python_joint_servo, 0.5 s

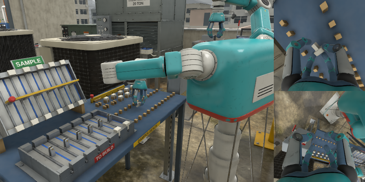R joints 134 74 -81 120 -40 97 166, 270 -197 397, 0 0 -100, 0 100 0, 40, tips 0 -27 123, 26 0 123, 0 26 123, -26 0 123. L joints 65 56 -68 110 -98 100 101, 396 265 48, -14 21 -97, 83 56 0, 24, tips 0 18 124, 36 0 123, 0 -19 126, -18 0 123. Torso joints 442. Base. Camera -448 859 488, 77 -54 -34, -57 -82 -1
right.servo_j([2.338, 1.300, -1.419, 2.087, -0.704, 1.693, 2.898])
right.gripper.move(0.040)
right.move_thumb(0.000, -0.027, 0.123)
right.move_index(0.026, 0.000, 0.123)
right.move_middle(0.000, 0.026, 0.123)
right.move_ring(-0.026, 0.000, 0.123)
left.servo_j([1.143, 0.970, -1.179, 1.922, -1.709, 1.748, 1.766])
left.gripper.move(0.024)
left.move_thumb(0.000, 0.018, 0.124)
left.move_index(0.036, 0.000, 0.123)
left.move_middle(0.000, -0.019, 0.126)
left.move_ring(-0.018, 0.000, 0.123)
torso.move(0.442)
base.move(0.000, 0.000, 0.000)

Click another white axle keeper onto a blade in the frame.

right.servo_j([2.339, 1.299, -1.418, 2.087, -0.703, 1.694, 2.899])
right.move_index(0.027, 0.000, 0.123)
right.move_middle(0.000, 0.027, 0.123)
right.move_ring(-0.027, 0.000, 0.123)
left.servo_j([1.132, 1.005, -1.142, 1.943, -1.682, 1.723, 1.825])
left.gripper.move(0.009)
left.move_thumb(0.000, 0.013, 0.122)
left.move_middle(0.000, -0.014, 0.125)
